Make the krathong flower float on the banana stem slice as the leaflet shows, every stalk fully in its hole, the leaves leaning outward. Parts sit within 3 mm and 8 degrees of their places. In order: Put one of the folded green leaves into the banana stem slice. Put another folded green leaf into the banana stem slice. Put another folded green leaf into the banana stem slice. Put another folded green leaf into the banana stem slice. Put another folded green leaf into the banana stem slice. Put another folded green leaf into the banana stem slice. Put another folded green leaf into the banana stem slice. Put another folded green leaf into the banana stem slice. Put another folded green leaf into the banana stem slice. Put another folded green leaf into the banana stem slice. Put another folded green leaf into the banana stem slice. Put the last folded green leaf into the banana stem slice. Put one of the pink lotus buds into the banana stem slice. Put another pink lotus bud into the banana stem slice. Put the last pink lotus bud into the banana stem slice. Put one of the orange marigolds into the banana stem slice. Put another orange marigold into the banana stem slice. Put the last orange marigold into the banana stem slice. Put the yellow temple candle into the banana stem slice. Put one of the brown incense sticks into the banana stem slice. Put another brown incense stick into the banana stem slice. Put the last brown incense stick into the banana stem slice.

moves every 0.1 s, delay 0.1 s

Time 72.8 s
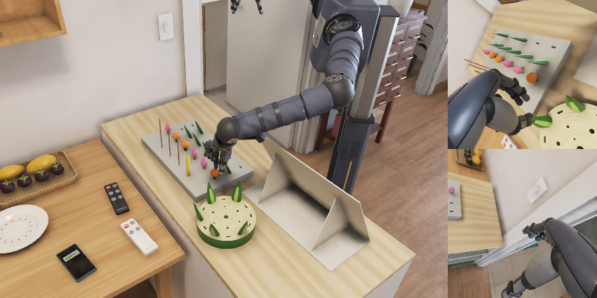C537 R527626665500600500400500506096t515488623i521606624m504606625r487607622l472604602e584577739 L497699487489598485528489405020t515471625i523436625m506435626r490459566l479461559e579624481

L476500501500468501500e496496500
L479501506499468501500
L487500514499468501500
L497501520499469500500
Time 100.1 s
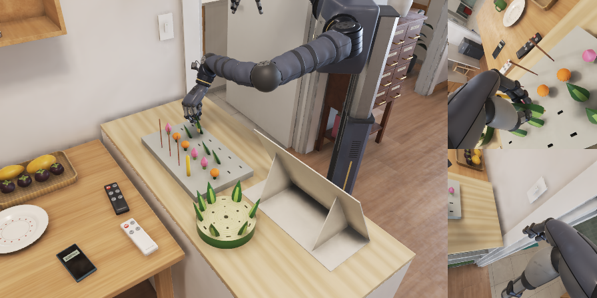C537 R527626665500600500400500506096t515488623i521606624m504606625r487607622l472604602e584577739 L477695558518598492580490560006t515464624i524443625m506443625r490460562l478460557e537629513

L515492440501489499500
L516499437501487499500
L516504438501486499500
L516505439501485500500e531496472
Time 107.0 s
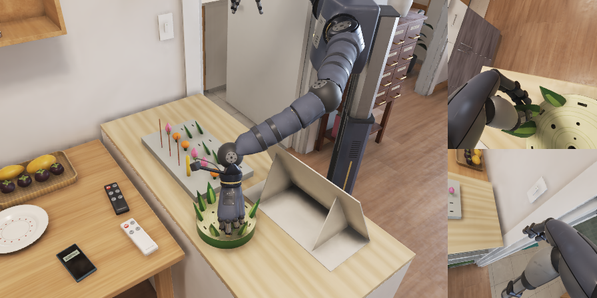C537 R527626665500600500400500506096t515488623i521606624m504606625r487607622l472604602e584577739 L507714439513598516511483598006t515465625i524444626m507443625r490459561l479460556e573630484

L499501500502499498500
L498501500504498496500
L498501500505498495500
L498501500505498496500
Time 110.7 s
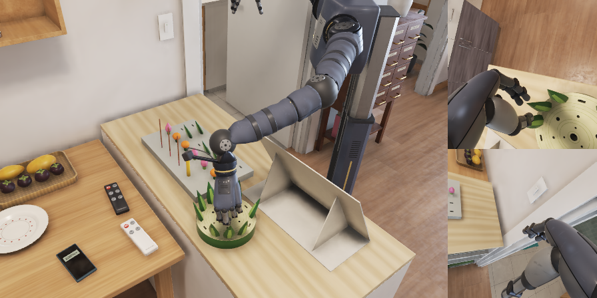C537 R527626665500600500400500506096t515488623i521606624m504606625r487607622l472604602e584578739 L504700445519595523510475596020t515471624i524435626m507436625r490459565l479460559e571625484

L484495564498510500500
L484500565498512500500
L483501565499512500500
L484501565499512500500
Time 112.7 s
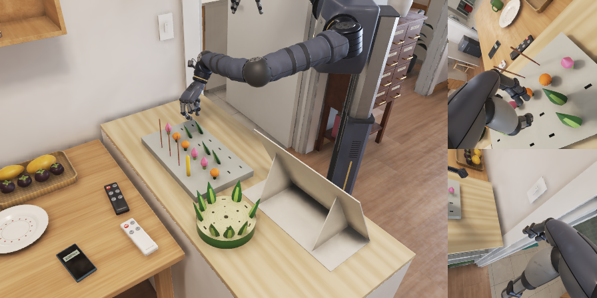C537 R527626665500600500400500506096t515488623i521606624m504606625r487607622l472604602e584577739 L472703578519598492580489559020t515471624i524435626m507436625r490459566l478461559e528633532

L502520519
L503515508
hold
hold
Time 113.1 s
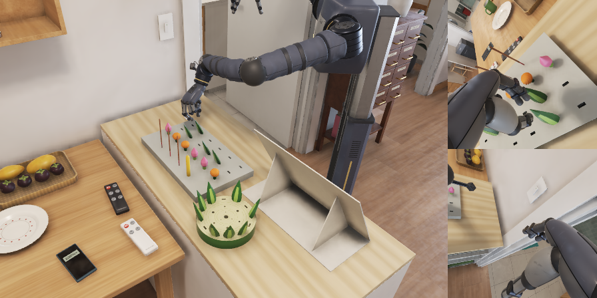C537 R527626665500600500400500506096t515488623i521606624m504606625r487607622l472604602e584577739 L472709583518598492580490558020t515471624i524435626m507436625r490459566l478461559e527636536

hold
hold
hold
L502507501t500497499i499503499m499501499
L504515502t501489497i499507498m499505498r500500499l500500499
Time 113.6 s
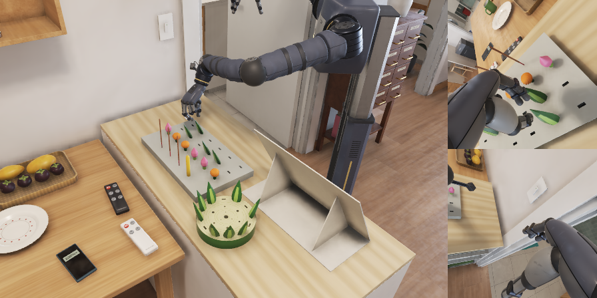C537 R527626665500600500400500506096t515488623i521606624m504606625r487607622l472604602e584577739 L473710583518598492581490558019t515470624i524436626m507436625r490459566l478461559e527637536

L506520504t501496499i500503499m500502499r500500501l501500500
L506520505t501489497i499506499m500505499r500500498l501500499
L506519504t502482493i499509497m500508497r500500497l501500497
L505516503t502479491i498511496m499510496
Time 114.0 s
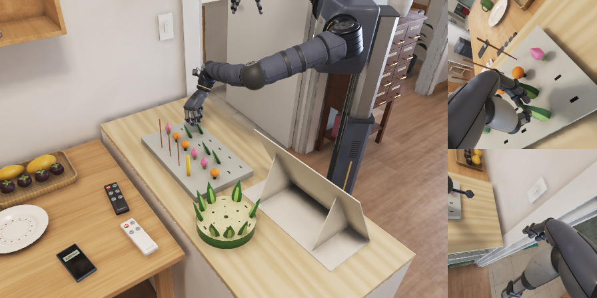C537 R527626665500600500400500506096t515488623i521606624m504606625r487607622l472604602e584577739 L475718585518598492581490558001t516458621i523443624m506441623r490459564l479461558e528642539

L504512502t499509503i501497501m500498501r500500502l500500502
L504513502t500506503i500499501m500499501r500500502l500500502
Lt501502502i500502500m500503500r500499498l500499499
Lt502495498i499502499m500502499r500500497l500500497
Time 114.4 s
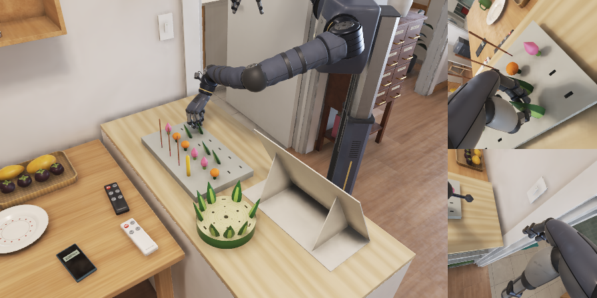C537 R527627665500600500400500506096t515488623i521606624m504606625r487607622l472604602e584577739 L476722585518598492581490558007t515463623i523442625m506440624r490459564l479460558e528644540

Lt502497499i500501500m500502500
Lt501498500m500501501r500500497l500500498
Lt501500500l500499498
Li500501500m500500501
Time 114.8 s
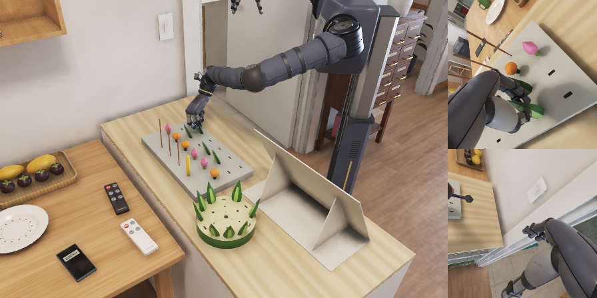C537 R527626665500600500400500506096t515488623i521606624m504606625r487607622l472604602e584577739 L476722585518598492581490558007t516463623i524442625m506441625r491459560l479460555e528644540

L500501500t501500500r499499500
L501501500r499500502l500501501
Lt500500501l500501502
Lt500501501r500500503l501501502
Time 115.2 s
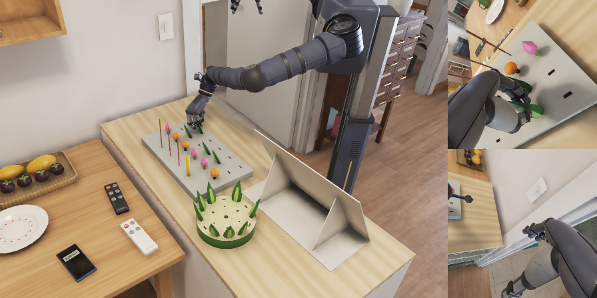C537 R527626665500600500400500506096t515488623i521606624m504606625r487607622l472604602e584577739 L476722585518598492581490558008t516464624i524442625m506441625r490459561l478460555e529644539

Ll501500502
Lr500500502
Lt499498499i500501500m500501499
Lt500497499i500502500r500500499
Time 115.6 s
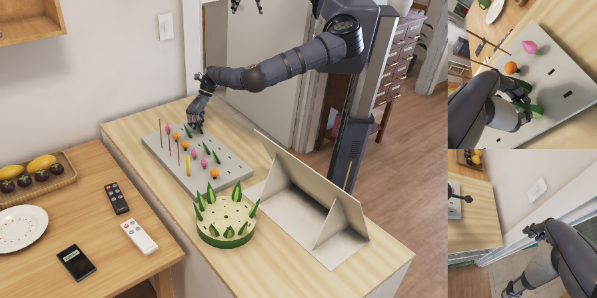C537 R527626665500600500400500506096t515488623i521606624m504606625r487607622l472604602e584577739 L476722585518598492581490558009t516465624i524442625m506441625r490459563l479460557e529644539

L500498500m500502499l500500499
L500496500
L500493500e498493498
L500490499m500501500r500500499
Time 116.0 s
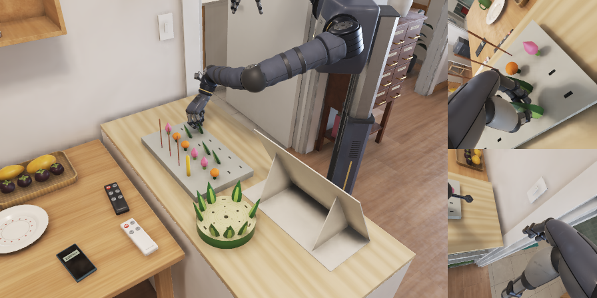C537 R527626665500600500400500506096t515488623i521606624m504606625r487607622l472604602e584577739 L476721585518598492581490558007t516465624i524443625m506442625r490459562l479460556e528643539

L500486499
L500481500
L500472500
L500463499
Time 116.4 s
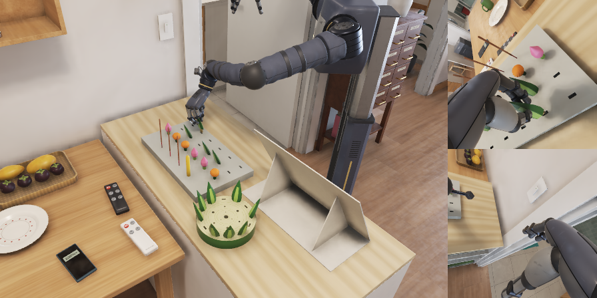C537 R527626665500600500400500506096t515488623i521606624m504606625r487607622l472604602e584578739 L476712585518598492581490558007t516465624i524443625m506442625r490459562l479460556e527639537

L503460489500505499500e501477480
L508463472500512499500e510474459
L512473458501521499500e520478445
L514484452501528499500e530484439
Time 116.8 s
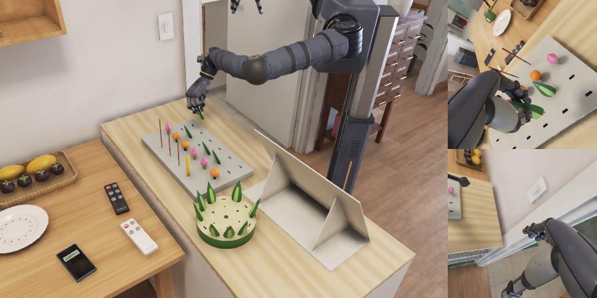C537 R527627666500600500400500506096t515488623i521606624m504606625r487607622l472604602e584577739 L479697575517598489589489544007t516465624i524443625m506442625r490459562l479460556e532629521

L513492452501532499500e537485440
L513495454501533499500
L513496455500533499500
L514497455500533499500
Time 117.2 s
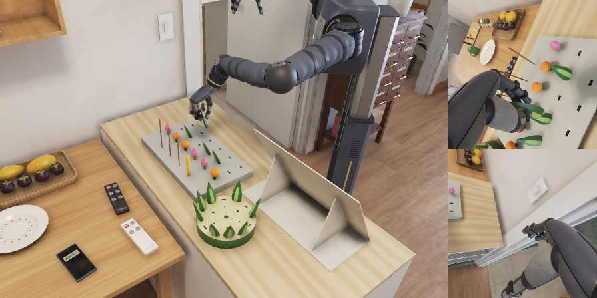C537 R527626665500600500400500506096t515488623i521606624m504606625r487607622l472604602e584577739 L485694555511598483599488497007t516465624i524443625m506442625r490459562l479460556e549624498

L514498454501533499500
L514498453501533499500
L513498453500532499500
L512497456500531499500
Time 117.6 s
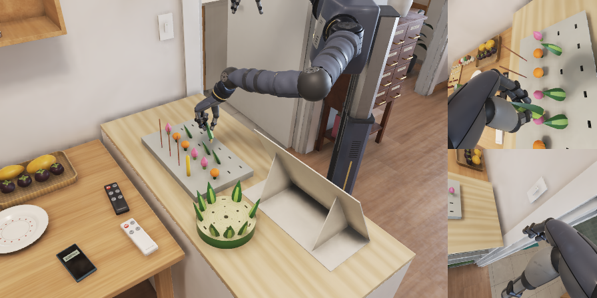C537 R527626665500600500400500506096t515488623i521606624m504606625r487607622l472604602e584577739 L491694535504598480586487451007t516465624i524443625m506442625r490459562l479460556e569621484

L511497459500530499500
L511498460500529500500
L511498460500529499500
L512498457499531499500
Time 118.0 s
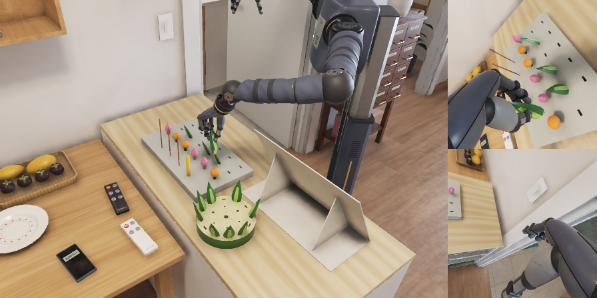C537 R527626665500600500400500506096t515488623i521606624m504606625r487607622l472604602e584577739 L495692517496598480558486420007t516465624i524443625m506442625r490459562l479460556e580620480

L513498454499533499500
L514500452500534499500
L514503453500533499500
L512513456500527500500e491500502
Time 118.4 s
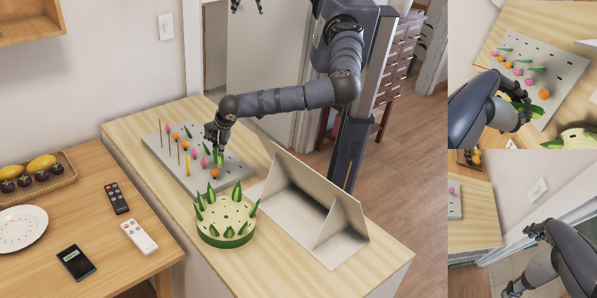C537 R527626665500600500400500506096t515488623i521606624m504606625r487607622l472604602e584577739 L501692497487598484515486402007t516465624i524443625m506442625r490459562l479460556e582621479

L511523460499520500500
L506531474499511500500
L503536491499504499500
L501532500
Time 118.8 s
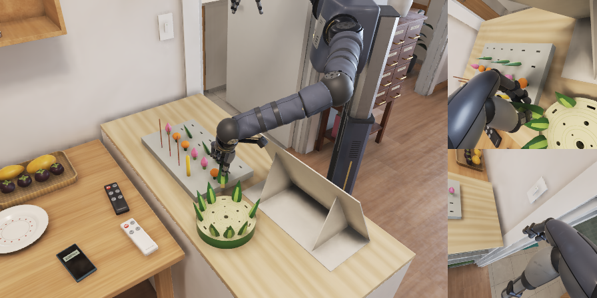C537 R527626665500600500400500506096t515488623i521606624m504606625r487607622l472604602e584577739 L504705486485598486496486401007t516465624i524443625m506442625r490459562l479460556e577623481

L500524501
L500513501
L500504500
hold
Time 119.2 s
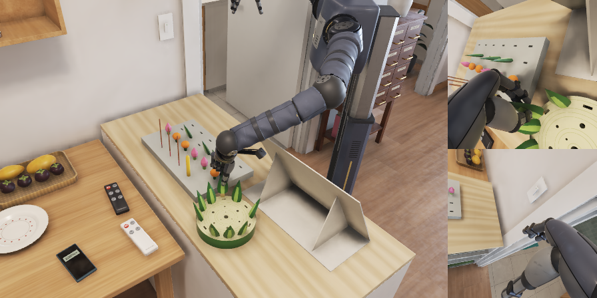C537 R527626665500600500400500506096t515488623i521606624m504606625r487607622l472604602e584577739 L504711486485598486496485401007t516465624i524443625m506442625r490459562l479460556e574625482

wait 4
L500499501
hold
hold
L500500500
hold
L501501500501499500500
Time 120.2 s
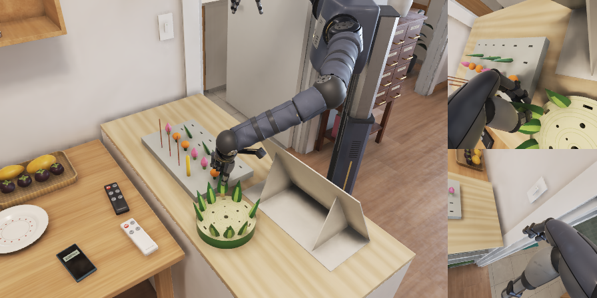C537 R527626665500600500400500506096t515488623i521606624m504606625r487607622l472604602e584577739 L503711486485598485496485401007t516465624i524443625m506442625r490459562l479460556e575625482

L502502499502498500500
L502502498503497499500
L502503498503496499500
L502503498503497499500
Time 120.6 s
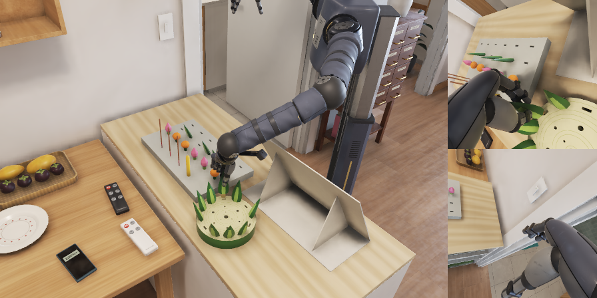C537 R527626665500600500400500506096t515488623i521606624m504606625r487607622l472604602e584577739 L504712486486598488500488401007t516465624i524443625m506442625r490459562l479460556e575626482

L501503499
L500502501
L499502501
L500502501
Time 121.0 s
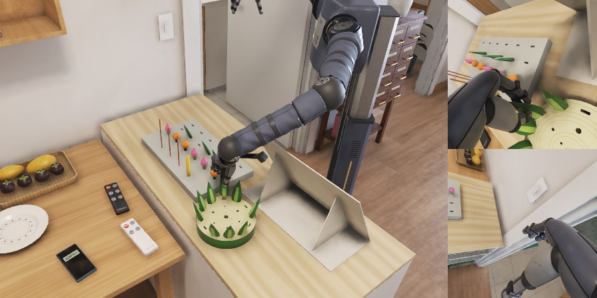C537 R527626665500600500400500506096t515488623i521606624m504606625r487607622l472604602e584577739 L504713486487599490501490401007t516465624i524443625m506442625r490459562l479460556e574627483

L500503501
L500503501
L500504500
L500503500
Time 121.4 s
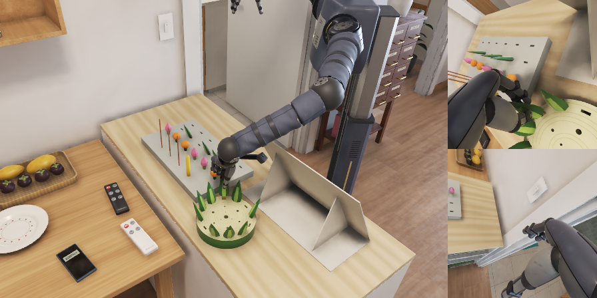C537 R527626665500600500400500506096t515488623i521606624m504606625r487607622l472604602e584577739 L504715486487599490501490401007t516465624i524443625m506442625r490459562l479460556e574627483

L500502500
hold
hold
hold
L500504500
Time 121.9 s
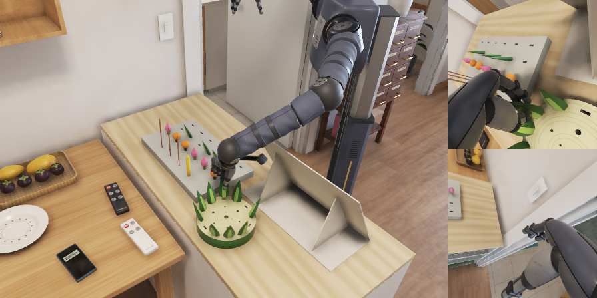C537 R527626665500600500400500506096t515488623i521606624m504606625r487607622l472604602e584577739 L504715486487599490501490401007t516465624i524443625m506442625r490459562l479460556e573628483

L500509500
L500511500
L500509500
L500505500
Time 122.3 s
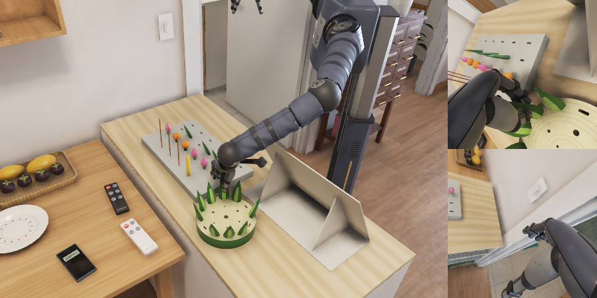C537 R527626665500600500400500506096t515488623i521606624m504606625r487607622l472604602e584577739 L504719486487599490501490401007t516465624i524443625m506442625r490459562l479460556e572630484

hold
hold
L500500500t500499500
L500499500t501500500i500501500m500501500
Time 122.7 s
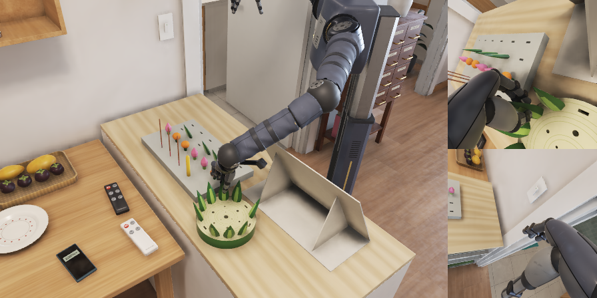C537 R527626665500600500400500506096t515488623i521606624m504606625r487607622l472604602e584577739 L504720486487599490501490401007t516465624i524443625m506442625r490459562l479460556e572630484

L500498500t500502500i500498500m500498500
L500496500t500503500i500497500m500497500
L500491501t500504500i500495500m500495500
L500486503i500494500m500496500r500500502l500500501
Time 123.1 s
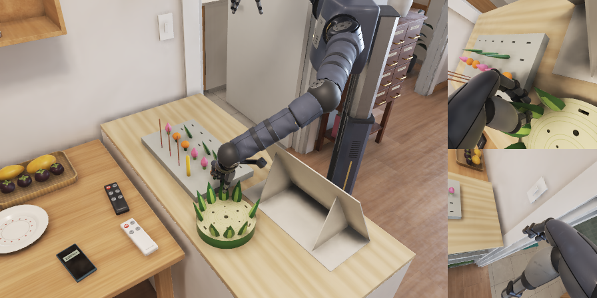C537 R527626665500600500400500506096t515488623i521606624m504606625r487607622l472604602e584577739 L504718486487599490501490401013t516468624i524440625m506439625r490459562l479460556e573629484

L500481504m500497500l500500502
L500475504t499502500r500500502l501501502
L499466506r500500502l500500502
L499460509500498500500r500500502
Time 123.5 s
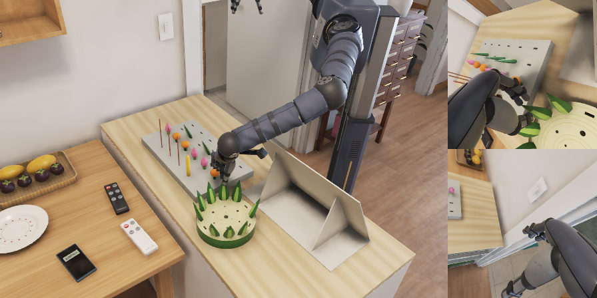C537 R527626665500600500400500506096t515488623i521606624m504606625r487607622l472604602e584577739 L504707488487599490501490401019t515470624i524436625m506436625r490459564l479461558e577625481

L497464516500488500500l500500501
L495472521500476500500
L493482523500470501500
L493491523500468501500
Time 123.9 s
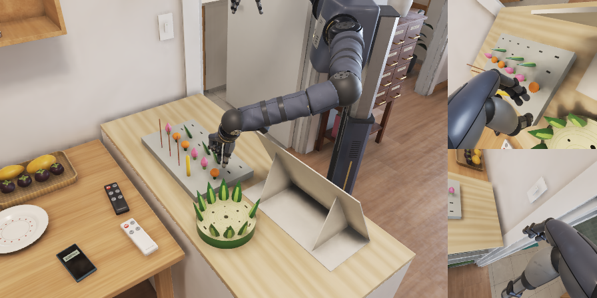C537 R527626665500600500400500506096t515488623i521606624m504606625r487607622l472604602e584577739 L502694495489598485530489405020t515471624i524435625m506436625r490459565l478461559e585620479

L493497523500467500500
L493499522500467500500
L493500522500468501500
L493501522500468501500r500501501
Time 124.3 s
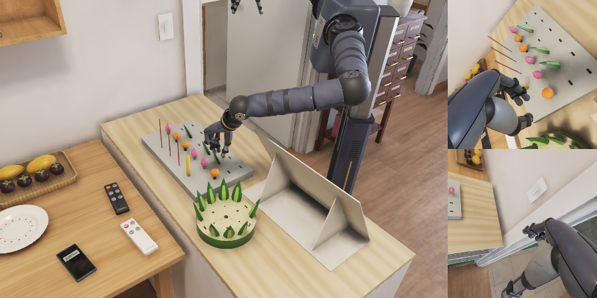C537 R527626665500600500400500506096t515488623i521606624m504606625r487607622l472604602e584577739 L499694505497598482570489430020t515471624i524435625m506436625r490459565l478461559e589620478

L493502522500469500500
L493502521500469500500e487499502
L493502521500469501500e482498503
L492501521499468501500
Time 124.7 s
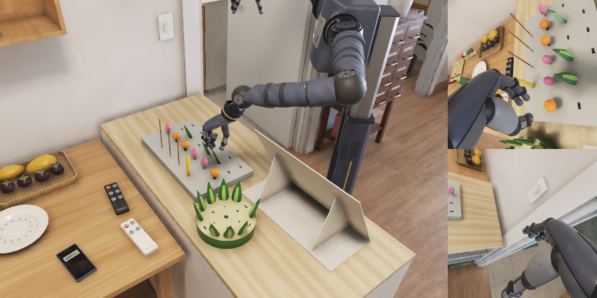C537 R527626665500600500400500506096t515488623i521606624m504606625r487607622l472604602e584577739 L497695514505598482594489468020t515471624i524435625m506436625r490460566l478461559e584620479

L492502521499467501500
L492504522499466500500
L492506522500466500500
L493507521500467500500
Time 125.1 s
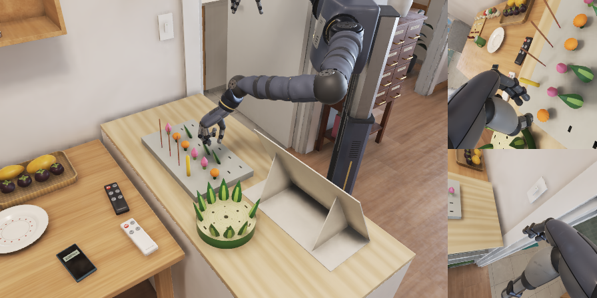C537 R527626665500600500400500506096t515488623i521606624m504606625r487607622l472604602e584577739 L494696523513598486598489516020t515471624i524435625m506436625r490460566l478461559e570622484

L494512519499467500500
L495518519499468500500e462511524
L497523515499477500500e470510521
L500527509500489500500
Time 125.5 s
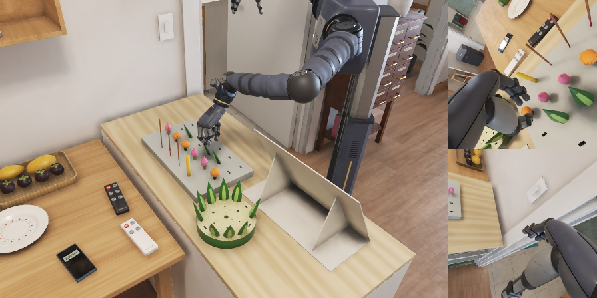C537 R527627665500600500400500506096t515488623i521606624m504606625r487607622l472604602e584577739 L492703531518598491582490556020t515471624i524435625m506436625r490460566l478461559e556626493

L501521503500496500500
L501509500
hold
hold
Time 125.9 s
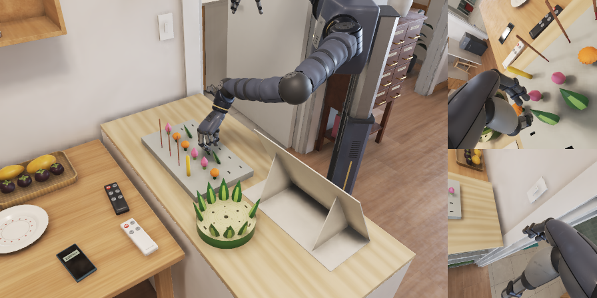C537 R527626665500600500400500506096t515488623i521606624m504606625r487607622l472604602e584578739 L492709532518598492580490559020t515471624i524435625m506436625r490460566l478461559e554629494

L502506502t500499500i500502500m500501500
L503513504t500497500
L505519504500501499500t501486496i499507498m500506498r500499498l501500499
L506521504t500497500i500502500m500501500r500499500l501500500
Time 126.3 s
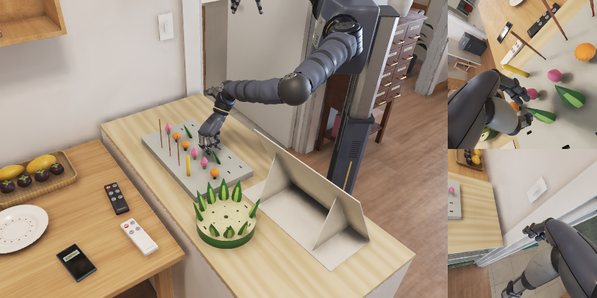C537 R527626665500600500400500506096t515488623i521606624m504606625r487607622l472604602e584578739 L493714533519598492581489558013t515467624i524438625m506438625r490460566l479461559e553631495

L506519504t501489497i499506498m500506498r500499498l500500499
L505516504t500505502i501498501m500499501r500500501l500500501
L504511503t501497499i500502499m500503499r500500499l500500499
L503508502r500500497l501500497
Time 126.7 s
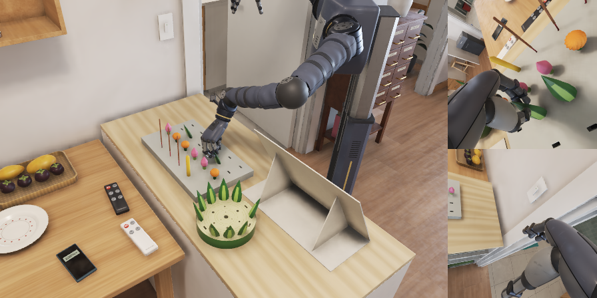C537 R527626665500600500400500506096t515488623i521606624m504606625r487607622l472604602e584578739 L495721535519598492581489558008t515463623i524441625m506440624r490460565l479461559e553635497

Lr500500497l501500497
Lt500499500i500501500m500501500r500500497
Lr500500497l500500498
Ll500500498
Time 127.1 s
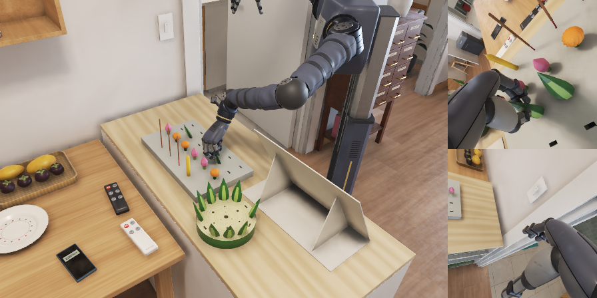C537 R527626665500600500400500506096t515488623i521606624m504606625r487607622l472604602e584578739 L496721535519598492581489558006t515463623i524442624m506441624r490460562l479461556e552635497

Lt500499500r500500497l500499498
Lt500501500i500499500r500499498
Lr500499500l500499500
L500498499
L500495500t500499500l500500501
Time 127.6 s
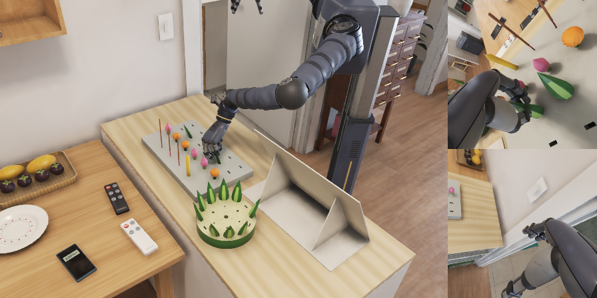C537 R527626665500600500400500506096t515488623i521606624m504606625r487607622l472604602e584578739 L496721535519598492581489558008t515464623i524441624m506441624r490459559l479460554e553635497

L500491500t500499500
L500488500
L500483500r500500501
L500478500l500500501e502489496
